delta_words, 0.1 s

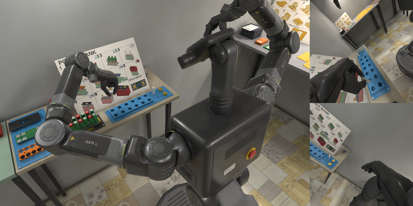R 263 422 879, 0 100 0, -56 0 83, 96, tips 15 -12 123, 21 106 124, 4 106 125, -13 107 122, -28 104 102. L -212 613 743, 0 100 1, -83 0 -56, 1, tips 15 -36 124, 16 -57 125, 6 -45 62, -10 -43 56, -22 -42 51. Base. Camera 761, -1 67 74, 100 2 0

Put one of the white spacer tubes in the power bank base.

R right 0 L left 60 up 7 near 35 tipaway 0 close 1t501491497i502510497m500500500r500500500l500500500 B500500500
